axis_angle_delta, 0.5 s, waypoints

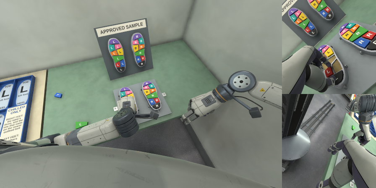R 362 -189 108, 0 1 -100, -49 87 1, 86, tips 15 -4 124, 24 98 126, 6 98 126, -10 40 66, -22 39 60. L 378 107 53, 15 3 -99, -94 -30 -15, 14, tips 14 -28 123, 15 -69 125, 6 -44 71, -10 -39 64, -21 -39 59. Base. Head 10 57. Camera 113 10 626, 54 9 -84, 17 -99 0

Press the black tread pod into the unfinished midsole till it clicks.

right position: 0.4 0.1 -0.1; rotation: -0.22 0.98 0.02 0.3; gripper: 8.7; thumb: 0.0 0.0 0.0; index: 0.0 0.0 0.0; middle: 0.0 0.1 0.0; ring: 0.0 0.0 0.0; little: 0.0 0.0 0.0
left position: 0.4 0.3 -0.4; rotation: 0.92 0.33 0.19 0.9; gripper: 2.1; thumb: 0.4 0.9 0.3; index: 0.0 0.0 0.0; middle: 0.0 0.1 0.3; ring: 0.0 -0.1 0.1; little: 0.0 0.0 0.0
base: 0.0 0.0 0.0
